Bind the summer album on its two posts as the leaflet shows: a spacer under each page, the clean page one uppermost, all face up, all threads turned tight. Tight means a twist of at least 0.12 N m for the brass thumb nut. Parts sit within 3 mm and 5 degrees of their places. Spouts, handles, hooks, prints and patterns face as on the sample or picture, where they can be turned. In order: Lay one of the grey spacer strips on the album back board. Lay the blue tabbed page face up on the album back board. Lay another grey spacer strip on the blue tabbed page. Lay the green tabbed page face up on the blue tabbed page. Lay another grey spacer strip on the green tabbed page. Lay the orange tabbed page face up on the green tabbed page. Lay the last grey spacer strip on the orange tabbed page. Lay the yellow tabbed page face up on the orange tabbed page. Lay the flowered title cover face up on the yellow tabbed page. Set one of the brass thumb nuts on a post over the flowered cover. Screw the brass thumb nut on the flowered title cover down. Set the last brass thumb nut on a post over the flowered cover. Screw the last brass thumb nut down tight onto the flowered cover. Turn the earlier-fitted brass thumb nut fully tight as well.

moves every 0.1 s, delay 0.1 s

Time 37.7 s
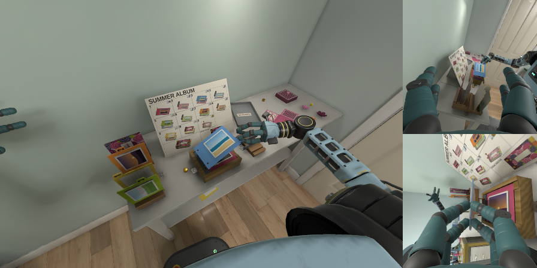C548 R543608343402520507520597513000t519494631i519507630m481508631r481493631e611591264 L395556304584515552554474420112t519566631i519434631m481434631r481566631e388589223 E480549

hold
hold
hold
hold
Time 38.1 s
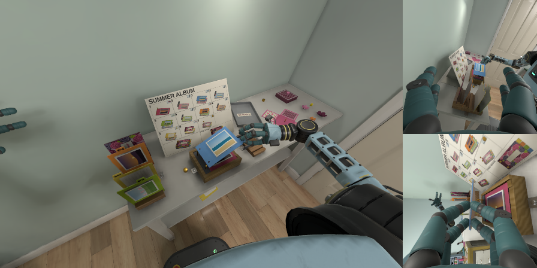C548 R544608343402519508519598511000t519494631i519507630m481508631r481493631e611591263 L395556304584515552554474420112t519566631i519434631m481434631r481566631e388589223 E480549

hold
R499499498
R498500498
hold
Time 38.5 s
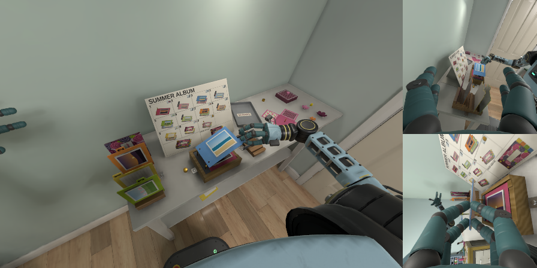C548 R544608343402519508520597511000t519494631i519507630m481508631r481493631e611591263 L395556304584515552554474420112t519566631i519434631m481434631r481566631e388589223 E480549

hold
hold
hold
hold
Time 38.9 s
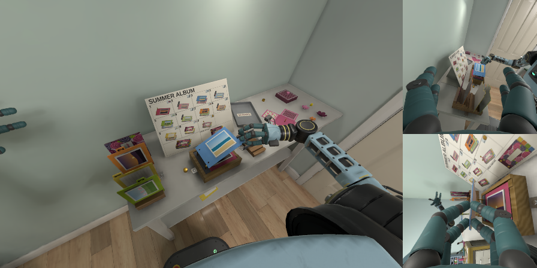C548 R543609343402519508520597511000t519494631i519507630m481508631r481493631e611591263 L395556304584515552554474420112t519566631i519434631m481434631r481566631e388589223 E480549

hold
hold
hold
hold
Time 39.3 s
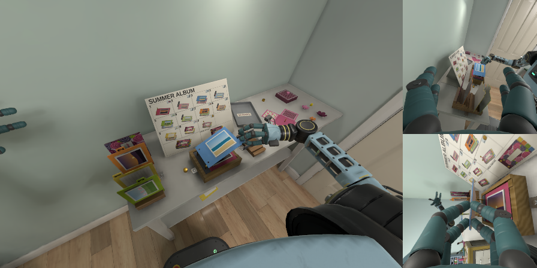C548 R543609343402519508520597511000t519494631i519507630m481508631r481493631e611591263 L395556304584515552554474420112t519566631i519434631m481434631r481566631e388589223 E480549

R501503499500500502500
R500507499499500504500i500496499
R500511499499501505500
R500511499499501505500
